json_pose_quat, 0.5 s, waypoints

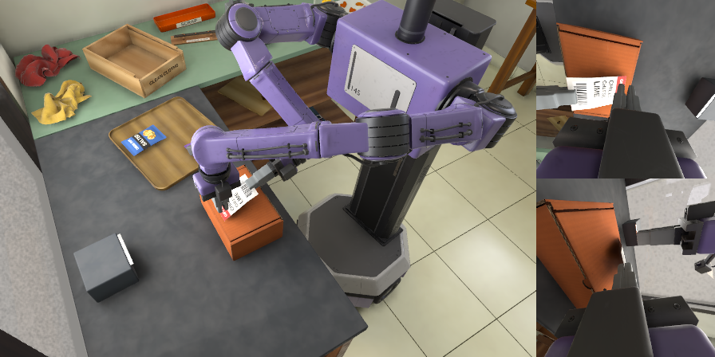R 480 -63 139, 93 -13 -34, 34 -5 94, 0. L 583 -48 153, 0 0 -100, 99 -15 0, 6. Base. Camera 821 450 934, -38 -49 -78, -79 61 0
{"right": {"position": [0.480, -0.063, 0.139], "rotation": [0.433, 0.617, 0.538, 0.378], "gripper": 0.000}, "left": {"position": [0.583, -0.048, 0.153], "rotation": [0.001, 0.759, 0.651, 0.001], "gripper": 0.006}, "base": [0.000, 0.000, 0.000]}

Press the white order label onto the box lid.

{"right": {"position": [0.471, -0.062, 0.108], "rotation": [0.432, 0.617, 0.538, 0.378]}, "left": {"position": [0.560, -0.075, 0.109], "rotation": [0.001, 0.759, 0.651, 0.000], "gripper": 0.008}}
